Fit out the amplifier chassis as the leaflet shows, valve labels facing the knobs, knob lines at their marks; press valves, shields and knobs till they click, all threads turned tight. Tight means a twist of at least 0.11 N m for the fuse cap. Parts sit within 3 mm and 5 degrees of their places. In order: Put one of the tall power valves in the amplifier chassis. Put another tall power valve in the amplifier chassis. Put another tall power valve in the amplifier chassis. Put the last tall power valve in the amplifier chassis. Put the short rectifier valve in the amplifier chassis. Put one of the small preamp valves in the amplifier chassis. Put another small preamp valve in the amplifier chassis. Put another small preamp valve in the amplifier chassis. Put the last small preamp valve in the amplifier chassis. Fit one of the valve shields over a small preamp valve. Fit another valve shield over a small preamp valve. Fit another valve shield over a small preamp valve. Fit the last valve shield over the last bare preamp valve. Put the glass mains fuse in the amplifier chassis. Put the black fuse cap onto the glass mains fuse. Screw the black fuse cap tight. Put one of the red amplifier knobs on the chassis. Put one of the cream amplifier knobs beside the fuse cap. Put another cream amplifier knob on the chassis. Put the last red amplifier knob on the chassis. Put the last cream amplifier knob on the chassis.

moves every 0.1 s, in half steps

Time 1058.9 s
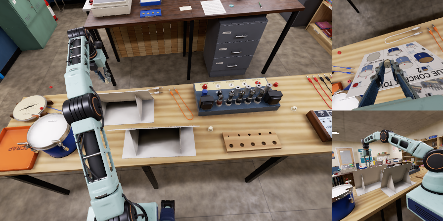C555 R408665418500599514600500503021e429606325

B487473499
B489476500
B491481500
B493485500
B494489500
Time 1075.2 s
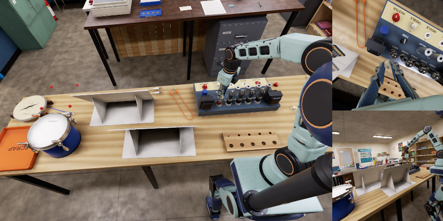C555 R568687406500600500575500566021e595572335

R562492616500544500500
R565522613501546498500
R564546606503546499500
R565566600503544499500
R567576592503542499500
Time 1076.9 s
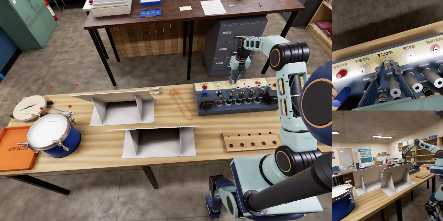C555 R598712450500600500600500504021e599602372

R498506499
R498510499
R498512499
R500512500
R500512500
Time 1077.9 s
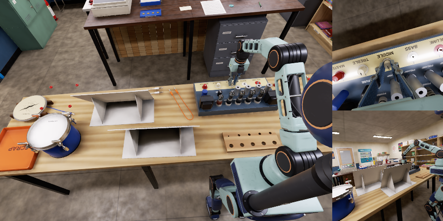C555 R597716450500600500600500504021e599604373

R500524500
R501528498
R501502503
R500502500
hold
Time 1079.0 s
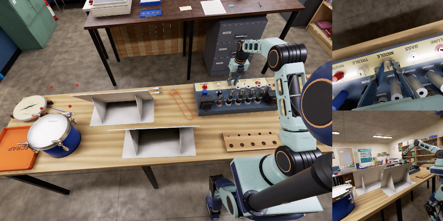C555 R597717450500600500600500504033e599604373

hold
hold
hold
R500486500
R504472502
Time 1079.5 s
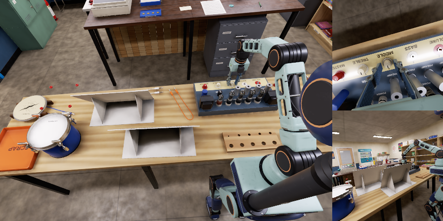C555 R597714450500600500600500504040e599603373

R521464501
R543468503
R573476506
R591490508500498500500
R603500507501496498500
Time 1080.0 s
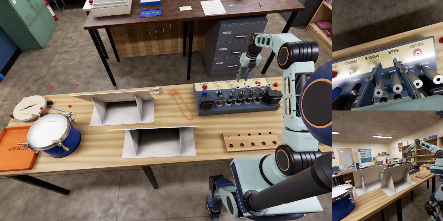C555 R614708452500600500600500505040e606601372

R606504506
R605502508500498500500
R603504507500496500500
R603506507
R601504506499496497500
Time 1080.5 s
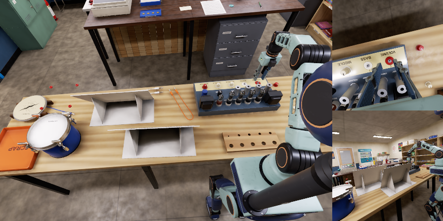C555 R642709453500600500600500508040e620606374

R600504508
R603508507500496500500
R603512507
R599520507501498498500
R590536507501498498500
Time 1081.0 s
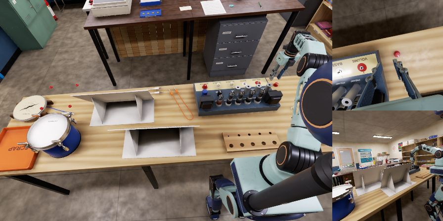C555 R670713456500600500599500511040e634619377

R574548507
R547546505
R522534504
R507518503
hold
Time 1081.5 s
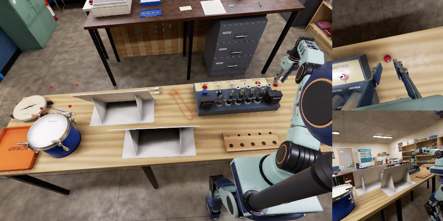C555 R679722456500600500599500511040e641633379

hold
hold
hold
R501506503500488500500
R501514507500476500500
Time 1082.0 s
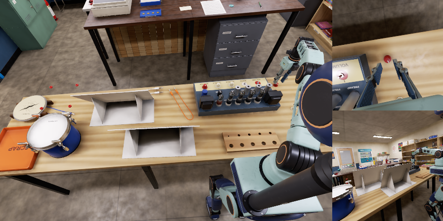C555 R679723457500600500598500517040e641633379

R502524510498470499500
R502530510498470499500
R501534507500480500500
R501530503500492500500
R500518500
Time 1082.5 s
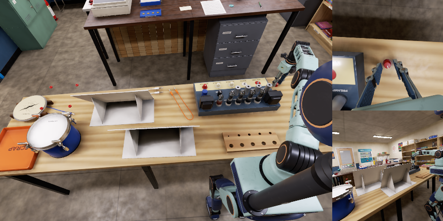C555 R679730458500600500594500535040e642643381

hold
hold
R499498502502500501473
hold
hold
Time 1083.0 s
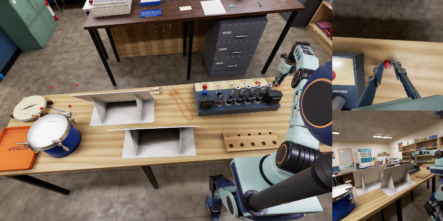C555 R679730459500600500594500535028e642642381

hold
hold
hold
hold
hold
R500488500498500499490
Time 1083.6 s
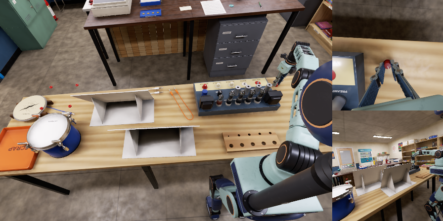C555 R679730459500600500594500535021e642642381

R498470499
R485444495501504498500
R465428490500510500500
R442426488500516500500
R425442484499522502500
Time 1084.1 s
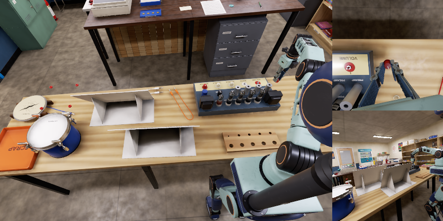C555 R672716457500600500596500528021e637626378

R411460486500526500500
R406478488500528500500
R406494488499524502500
R413500487499520502500
R436504489499512502500
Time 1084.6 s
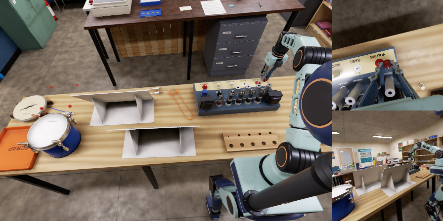C555 R648711453501600500600499506021e623608375

R461506494
R481506498
hold
hold
hold
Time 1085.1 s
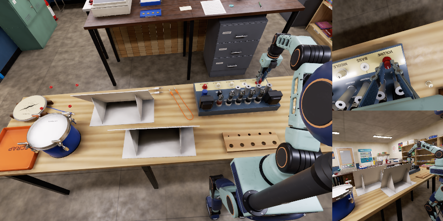C555 R642712452500600500600500504021e621607374

hold
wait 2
R498504504
R497506505
hold
hold
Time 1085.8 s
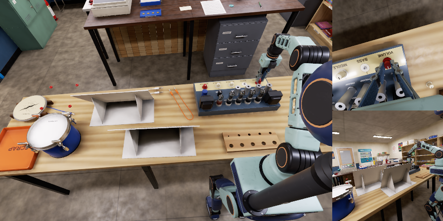C555 R642713453500600500600500504021e621608375

hold
R500500500
R500504500
R500506500
R500510500
R500510500
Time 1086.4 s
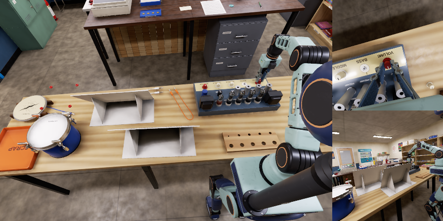C555 R642714453500600500600500504021e621609375

R500512500
R500512500
R500512500
R500512500
R500516500
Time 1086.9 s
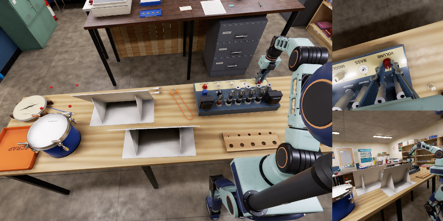C555 R642716453500600500600500504021e621609376

R500522500
R500526500
R500530500
R500502500
hold
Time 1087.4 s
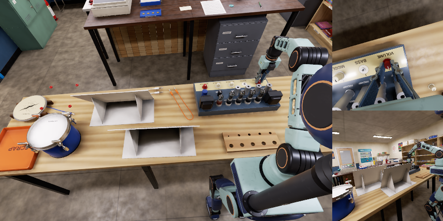C555 R642716453500600500600500504021e621610376

hold
hold
hold
hold
R500502500500500500519
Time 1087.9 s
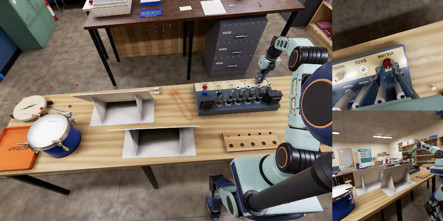C555 R642716453500600500600500504021e621609376

hold
hold
R500500500
hold
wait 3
R500484500
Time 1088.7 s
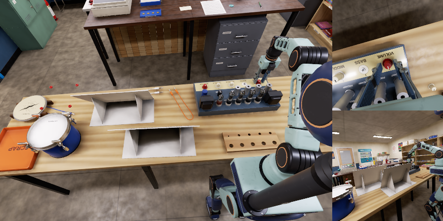C555 R642716453500600500600500504040e621609376

R505470498
R528464489501504498500
R555470478500508500500
R577484464500510500500
R591496453500512500500
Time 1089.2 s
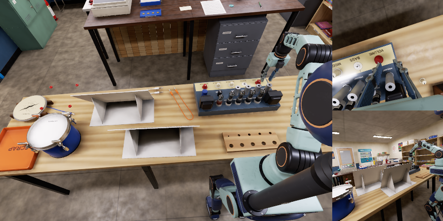C555 R652709448501600500600499499040e625605372

R589510439499514502500
R585518430500514500500
R572526419500514500500
R562528412500514500500
R560530407498512499500
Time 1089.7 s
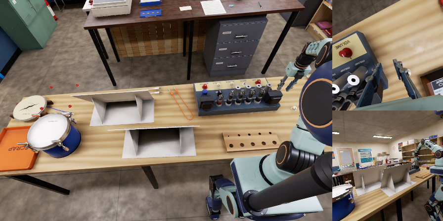C555 R673714429500600501599500486040e635598364

R557530408498512499500
R555528409500510500500
R551524416500508500500
R540520435498506499500
R526514459
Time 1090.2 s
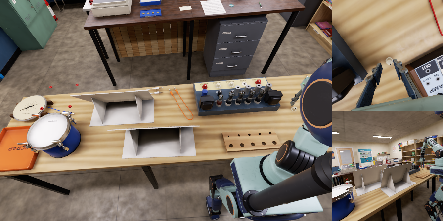C555 R687721406500600501597500477040e642594355

R511506481
hold
hold
hold
hold
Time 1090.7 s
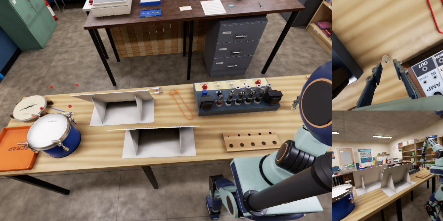C555 R688722404501600500597500477040e643594355

R498508504500494500500
R496516509500488500500
R497528512500484500500
R497536512500484500500
R498532508500490500500
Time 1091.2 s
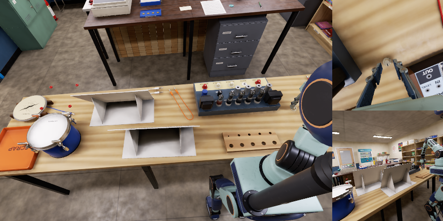C555 R688727406500600500599500488040e645598357

R498522504
hold
R500504500
hold
R500500500500500500473
hold
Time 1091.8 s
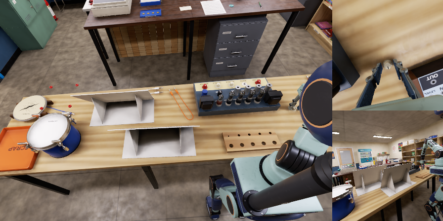C555 R688730406500600500599500489040e646599358

hold
hold
hold
hold
hold
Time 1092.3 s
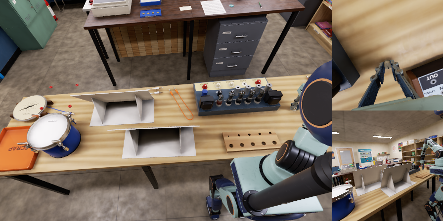C555 R688730406500600500599500489021e646599358

hold
R499486502
R497470507
R483456527500498500500
R467452551
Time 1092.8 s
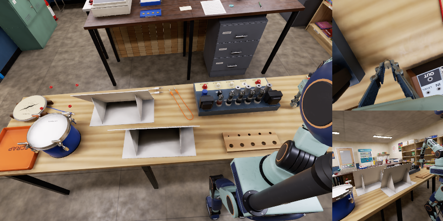C555 R685723410500600500599500490021e643597357

R455452571500498500500
R449456578500496500500
R444462580499494502500
R441464582
R438468579500496500500
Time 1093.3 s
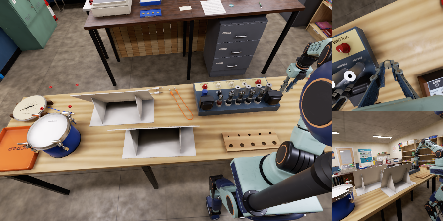C555 R671712431500600499600500493021e635599364

R432470576502494501500
R425474568502492501500
R417478558502492501500
R409484543501494498500
R401488530500494500500
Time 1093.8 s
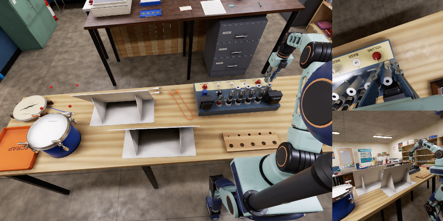C555 R648706447501600500600499500021e624602370

R398496522502494501500
R399506516502494501500
R402518515
R412524518
R433524515499498502500
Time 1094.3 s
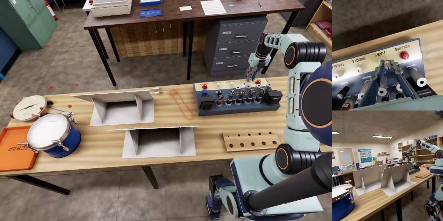C555 R623710451501600500600499503021e612602372

R460516510
R483510503
hold
R498500499
hold
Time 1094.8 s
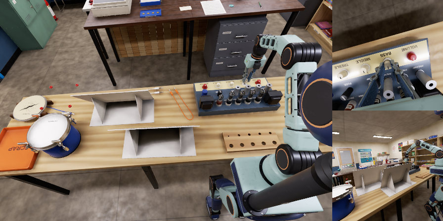C555 R619711452500600500600500504021e610603373

hold
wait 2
R500502500
R501506498
R501510498
R501512498
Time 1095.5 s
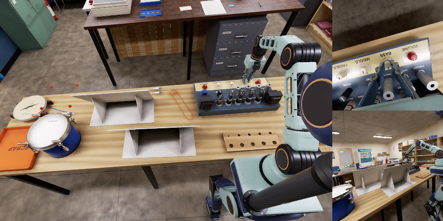C555 R619713452500600500600500504021e610604374

R500510500
R500510500
R498512499
R498512499
R498512499
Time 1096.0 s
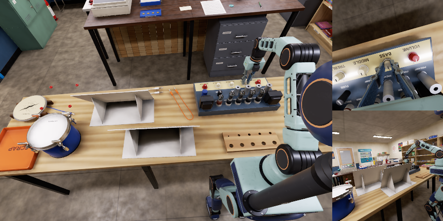C555 R619716452500600500600500504021e610605374

R500512500
R500516500
R500520500
R500526500
R498528499
